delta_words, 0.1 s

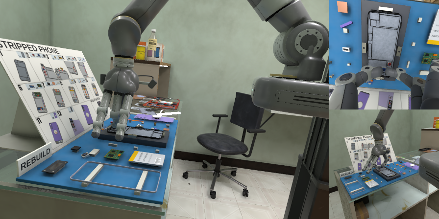R -119 193 614, 0 100 0, -5 0 -100, 5, tips 0 -15 158, 30 122 159, 0 13 160, -30 122 159. Base. Camera 240, 2 21 98, 100 -10 0

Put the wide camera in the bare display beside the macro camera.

R left 4 down 1 near 12 cw 3 close 2t500501500i500500500m500498500r500500500 B500500500
